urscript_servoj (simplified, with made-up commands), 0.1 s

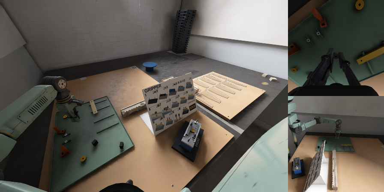R joints -55 96 84 87 85 96 87, 782 109 91, 1 1 -100, 86 -50 0, 15. Torso joints 604. Base. Camera 230 -44 574, 67 -41 -62, -52 -86 0
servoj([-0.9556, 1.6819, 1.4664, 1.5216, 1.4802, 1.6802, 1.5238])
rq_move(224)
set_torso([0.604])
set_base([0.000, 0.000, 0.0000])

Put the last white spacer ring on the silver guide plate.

servoj([-0.9822, 1.6732, 1.4274, 1.6907, 1.4592, 1.7002, 1.3843])
rq_move(239)
set_torso([0.607])
